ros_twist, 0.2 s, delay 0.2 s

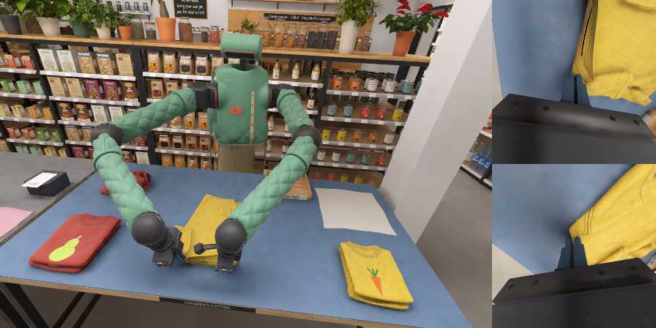R 865 -316 33, -22 33 -92, -92 24 31, 4. L 901 -174 34, -33 -7 -94, -92 24 31, 3. Base. Camera 1421 -214 711, -86 16 -49, 16 99 5

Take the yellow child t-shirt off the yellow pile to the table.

right_twist: {linear: {x: -0.011, y: 0.003, z: 0.000}, angular: {x: 0.01, y: 0.00, z: 0.00}}
right_gripper: {position: 0.018}
left_twist: {linear: {x: -0.012, y: 0.003, z: 0.000}, angular: {x: 0.00, y: 0.00, z: 0.00}}
left_gripper: {position: 0.018}
cmd_vel: {linear: {x: 0.000, y: 0.000}, angular: {z: 0.00}}
